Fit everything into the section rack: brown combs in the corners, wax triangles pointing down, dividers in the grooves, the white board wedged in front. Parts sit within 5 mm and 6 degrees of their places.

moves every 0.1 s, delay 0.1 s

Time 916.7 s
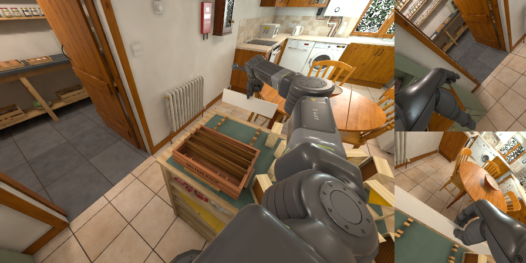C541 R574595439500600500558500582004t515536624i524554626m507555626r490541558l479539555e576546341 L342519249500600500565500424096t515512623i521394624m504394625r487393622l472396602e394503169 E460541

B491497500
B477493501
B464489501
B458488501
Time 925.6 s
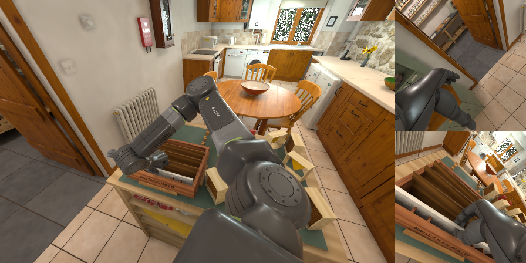C538 R455627347505600503532496594004t515536624i524554626m507555626r490541558l479539555e504545357 L343521200500600500585500447096t515512623i521394624m504394625r487393622l472396602e417504140 E443538

R501501500t500499500i500499500m500499500l500500501
R501500500i500501500m500501500l501500500
R501497500t500499500i500502500m500502500l501500500
R501485500t500498500i500503500m500503500
R503472502500498500500t500497500i500503500m500503500
R515465515500491501500t500492500i500510500m500509500r500500502l500500501
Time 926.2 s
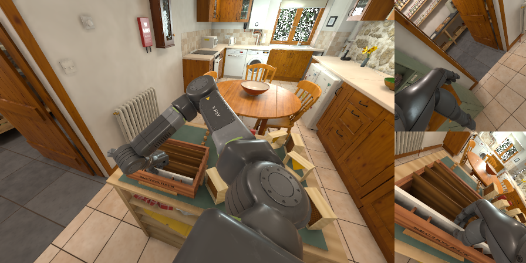C538 R455624347505600502532496595009t515533624i524557626m507558626r490541558l479539556e506542357 L343521200500600500585500447096t515512623i521394624m504394625r487393622l472396602e417504140 E443538

R530468530500483501500t500487500i500514499m500513499l500500502e566488506
R544476543499477500500t500484500i500517499m500516499r500499506l500500503e594499503
R549484548499473500500t500484500i500516500m500516500l500500502e605516492
R551490550499472500500t500490500r500500504l500500502e610537480
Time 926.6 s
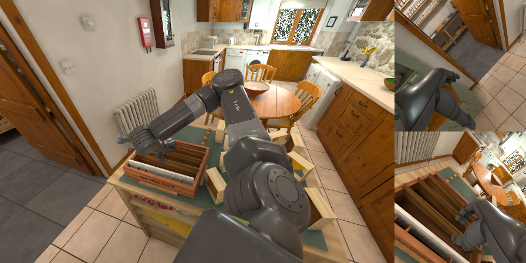C538 R467613360504600503508497600041t515518625i524574625m507574625r490540563l479539558e540542358 L343521200501600500585500447096t515512623i521394624m504394625r487393622l472396602e417504140 E443538

R548494548499472501500t500496500r500500502
R549494549499472501500e585549458
R550496550500471500500
R550497551500471500500
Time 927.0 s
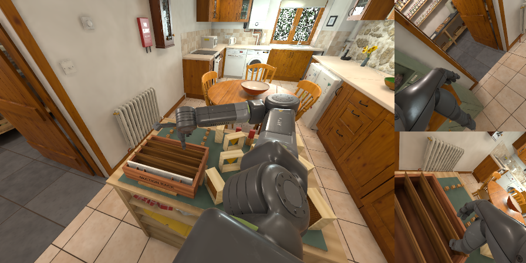C538 R483611377502600502474499597055t515511624i524581626m507581626r490540565l479539560e568557348 L343521200500600500585500447096t515512623i521394624m504394625r487393622l472396602e417504140 E443538

R549498551500471500500
R547499548500472501500
R544500546500473501500e510494491
R543501545500474500500
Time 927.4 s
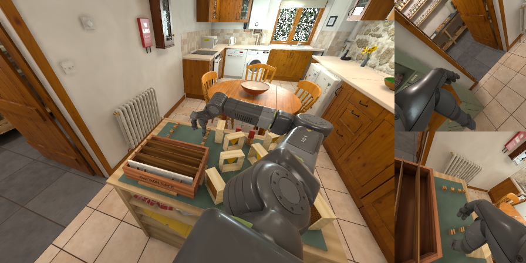C538 R505610400500600501436499577055t515512625i524581626m507582626r490540566l479539560e584564334 L343521200500600500585500447096t515512623i521394624m504394625r487393622l472396602e417504140 E443538

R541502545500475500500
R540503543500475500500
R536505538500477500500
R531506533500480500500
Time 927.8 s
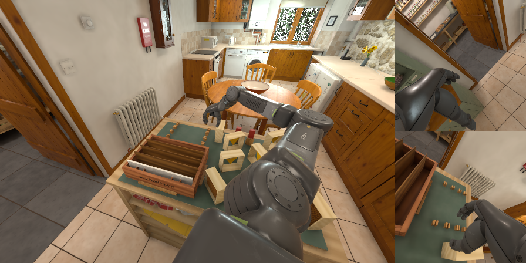C538 R520610416499600500416499554055t515512625i524581626m507582626r490540566l479539560e580561338 L343520200500600500585500447096t515512623i521394624m504394625r487393622l472396602e417504140 E443538

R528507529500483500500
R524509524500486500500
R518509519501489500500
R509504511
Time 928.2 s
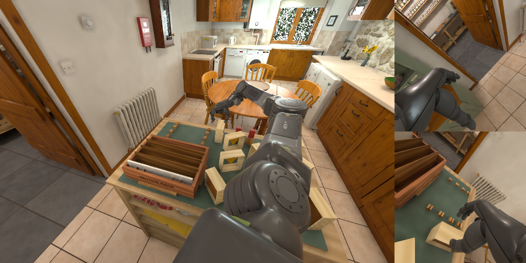C538 R533615428499600499405499530055t515512625i524581626m507582626r490540566l479539560e563555350 L343520200500600500585500447096t515512623i521394624m504394625r487393622l472396602e417504140 E443538

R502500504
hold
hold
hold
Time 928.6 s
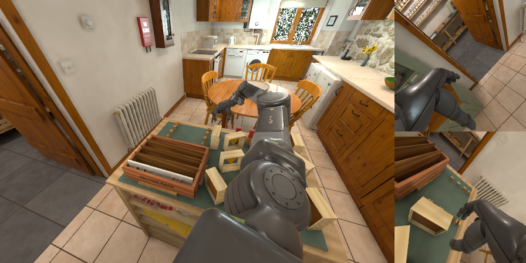C538 R535615430499600500404499527055t515512625i524581626m507582626r490540566l479539560e560554352 L343520200500600500585500447096t515512623i521394624m504394625r487393622l472396602e417504140 E443538

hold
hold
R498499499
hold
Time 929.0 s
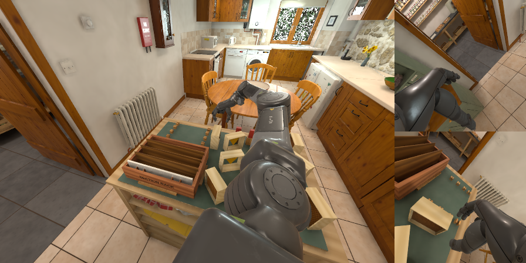C538 R535615430499600500404499527055t515512625i524581626m507582626r490540566l479539560e560554352 L343520200500600500585500447096t515512623i521394624m504394625r487393622l472396602e417504140 E443538

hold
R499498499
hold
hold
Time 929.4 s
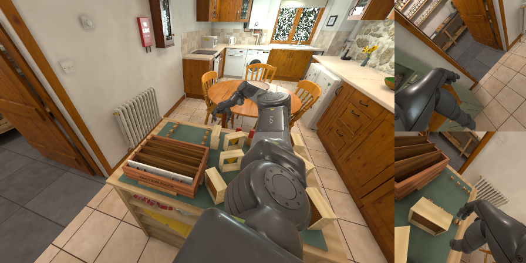C538 R534615430499600500404499527055t515512625i524581626m507582626r490540566l479539560e560554352 L343520200500600500585500447096t515512623i521394624m504394625r487393622l472396602e417504140 E443538

R495489493
R491480485
R485482473e538511478
R481493464
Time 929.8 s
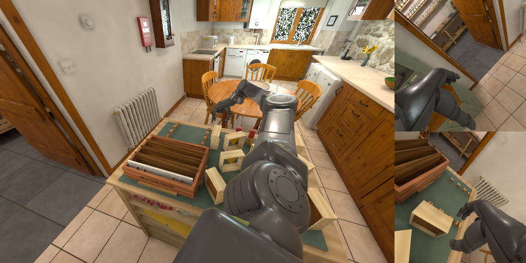C538 R532611426499600500404499527055t515512625i524581626m507582626r490540566l479539560e570557346 L343520200500600500585500447096t515512623i521394624m504394625r487393622l472396602e417504140 E443538

R483506466
R487516477500499500500
R493515489
R496508496
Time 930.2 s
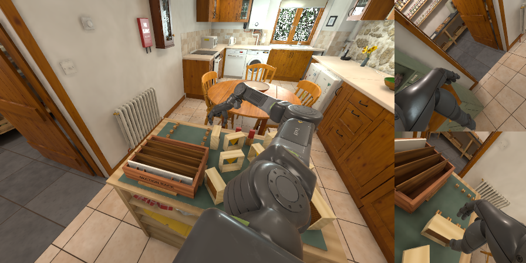C538 R526615416499600500404499527055t515512625i524581626m507582626r490540566l479539560e577561341 L343521200500600500585500447096t515512623i521394624m504394625r487393622l472396602e416504140 E443538

hold
hold
hold
R499504500
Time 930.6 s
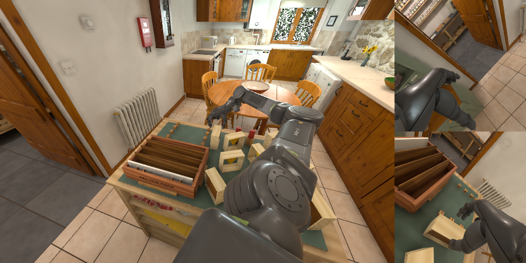C538 R526616415499600500404499527055t515512625i524581626m507582626r490540566l479539560e577561340 L343521200500600500585500447096t515512623i521394624m504394625r487393622l472396602e417504140 E443538

R500510500
R500514500
R500513500
R499511500
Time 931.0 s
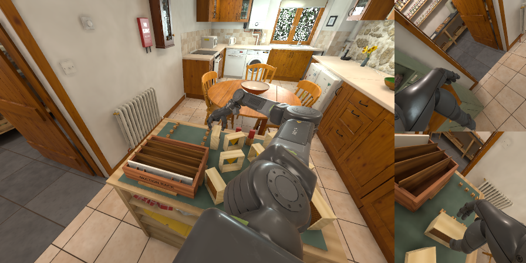C538 R526621415499600500404499527055t515512625i524581626m507582626r490540566l479539560e577560341 L343521200500600500585500447096t515512623i521394624m504394625r487393622l472396602e417504140 E443538

R499508499
hold
hold
hold
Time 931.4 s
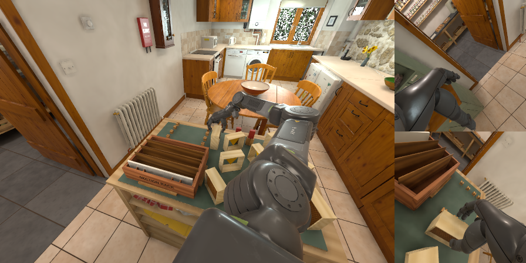C538 R526623415499600500404499527055t515512625i524581626m507582626r490540566l479539560e576560341 L343521200500600500585500447096t515512623i521394624m504394625r487393622l472396602e417504140 E443538

Rt500507500i500494500m500494500
R499499500t500513500i500489500m500488500
Rt500503500i500498500m500498500
Rt501507499i499498499m499498499l500500499
Rt501515497i499495499m499495498r500500497l501500498
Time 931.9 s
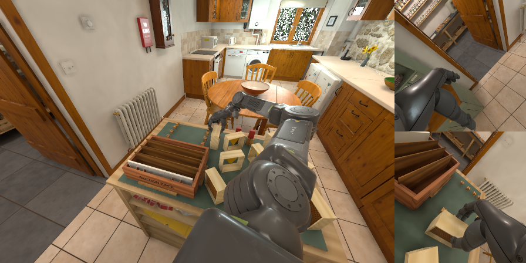C538 R526623415499600500404499527044t515517625i524576626m507576626r490540566l479539560e576560341 L343521200500600500585500447096t515512623i521394624m504394625r487393622l472396602e417504140 E443538

Rt502521495i499490498m499490497l501500497
Rt501519496r500500497
Rt501519496i499488498m500489497r500500497l501500497
Rr500500497
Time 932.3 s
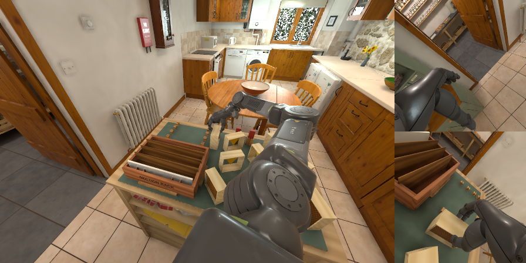C538 R526623415499600500404499527041t515520624i524576625m506576625r490540562l479539556e576560341 L343521200500600500585500447096t515512623i521394624m504394625r487393622l472396602e417504140 E443538

Rr500500497l500500498
Ri499489498r500500497l500500498
Rl501499502
hold
hold
